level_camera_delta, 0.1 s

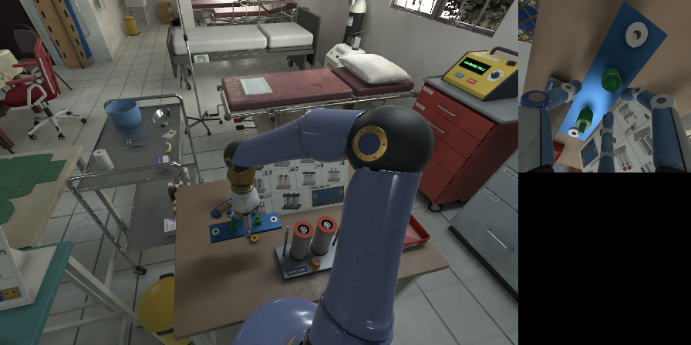R -43 604 422, 1 100 -2, -24 2 97, 57, tips 0 -46 146, 25 21 145, -24 21 145. Base. Camera 760, 0 69 73, 100 0 0

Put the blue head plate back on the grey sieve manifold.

R540479529500500499486t500518497i495491497m505489497 B500500500
